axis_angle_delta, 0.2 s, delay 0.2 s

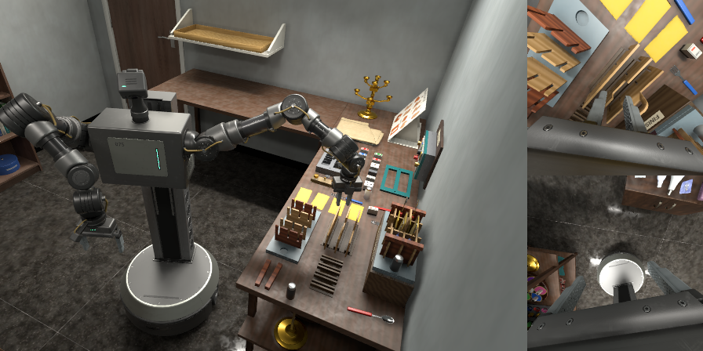R 455 -35 161, 0 0 -100, 0 -100 0, 110. L 149 831 182, 0 3 -100, -11 99 3, 30. Base. Camera 1221 489 1063, -81 0 -58, -4 100 6

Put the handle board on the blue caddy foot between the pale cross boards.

right position: 0.0 0.0 0.0; rotation: 0.16 0.99 -0.04 0.1
left position: 2.7 5.9 0.0; rotation: -0.07 0.00 -1.00 25.4
base: 0.0 0.0 0.0
